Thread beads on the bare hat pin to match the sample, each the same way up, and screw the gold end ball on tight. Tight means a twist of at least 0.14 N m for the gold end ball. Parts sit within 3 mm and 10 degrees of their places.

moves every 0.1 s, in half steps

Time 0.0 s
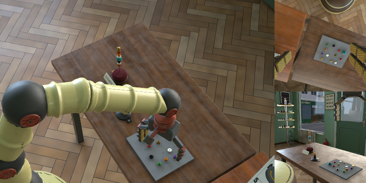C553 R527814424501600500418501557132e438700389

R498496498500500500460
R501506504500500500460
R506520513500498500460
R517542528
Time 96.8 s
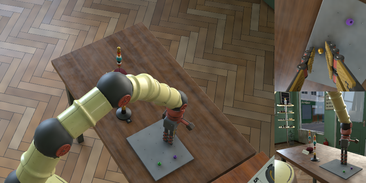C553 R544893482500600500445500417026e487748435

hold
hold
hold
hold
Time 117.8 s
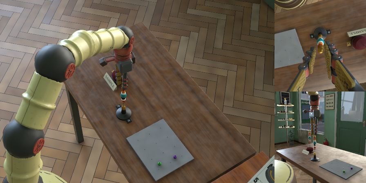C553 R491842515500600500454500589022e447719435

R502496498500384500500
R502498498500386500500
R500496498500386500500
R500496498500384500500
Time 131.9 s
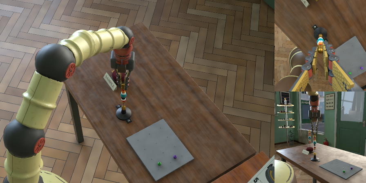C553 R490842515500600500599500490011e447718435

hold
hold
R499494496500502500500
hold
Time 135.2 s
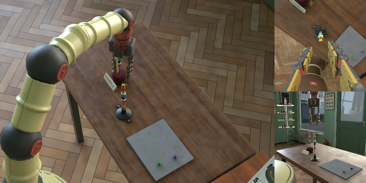C553 R490821515500600500596500471040e443712429

hold
hold
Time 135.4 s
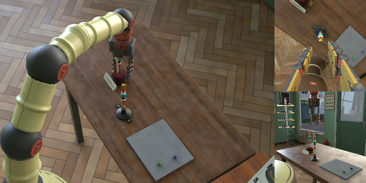C553 R490821515500600500596500471040e443712429

hold
hold
hold
hold
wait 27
done
